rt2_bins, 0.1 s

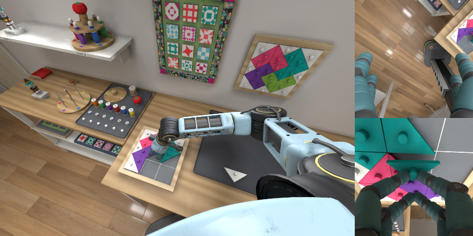R 427 -38 69, 20 27 -94, -81 59 0, 7, tips 19 -12 130, 19 11 130, -19 7 130, -19 -5 131. L 472 392 552, 0 0 -100, 0 -100 0, 112, tips 19 66 131, 19 -66 131, -19 -66 131, -19 66 131. Base. Head -21 52. Camera 124 -25 685, 57 -22 -79, -36 -93 0

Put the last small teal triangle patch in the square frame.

0 128 128 128 128 128 128 255 128 127 129 128 129 129 128 129 129 128 127 129 128 128 128 128 128 128 0 128 128 128 128 128 128 128 128 128 128 128 128 128 128 128 128 128
